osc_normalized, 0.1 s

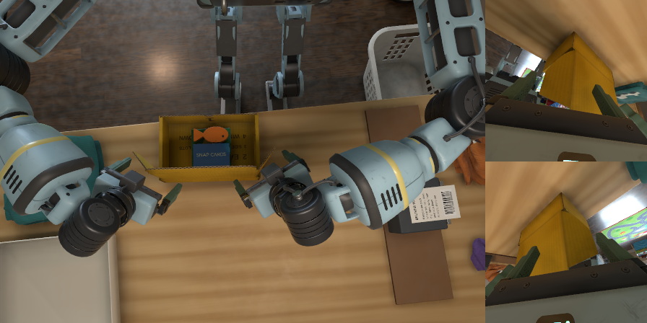R 464 -256 182, -47 25 -85, -47 -88 0, 110. L 457 -25 180, -46 -27 -85, 51 -86 0, 108. Base. Camera 552 -72 942, -15 1 -99, 2 100 0

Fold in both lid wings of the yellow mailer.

[-0.006, 0.005, -0.005, 0.018, 0.022, -0.018, -0.92, -0.005, -0.008, -0.006, -0.015, 0.022, 0.016, -0.91, 0.000, 0.000, 0.000]
